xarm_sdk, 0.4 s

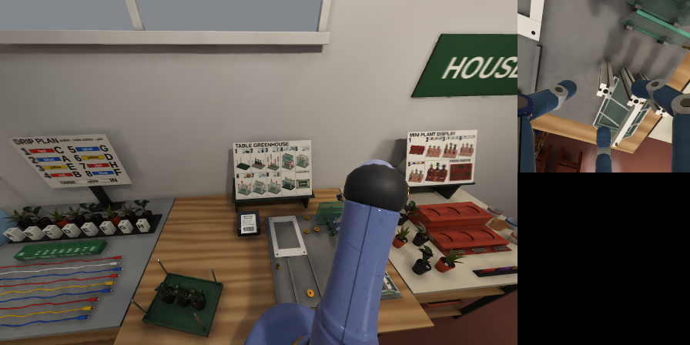R 440 -278 182, 0 0 -100, -17 -99 0, 68, tips 0 -42 147, 36 21 147, -36 21 147. Base. Camera 27 143 806, 81 -8 -58, -9 -100 0
arm.set_servo_cartesian([439.5, -277.6, 182.2, 179.9, 0.1, -9.7])
arm.set_gripper_position(405)
arm.move_thumb(0.0, -41.7, 147.0)
arm.move_index(36.2, 20.9, 146.5)
arm.move_middle(-36.4, 20.8, 147.0)
base.move(0.0, 0.0, 0.0)

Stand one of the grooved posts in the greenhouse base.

arm.set_servo_cartesian([440.0, -276.6, 168.3, 180.0, 0.1, -5.2])
arm.set_gripper_position(245)
arm.move_thumb(0.0, -29.9, 147.1)
arm.move_index(23.8, 13.5, 146.6)
arm.move_middle(-22.9, 13.2, 147.0)
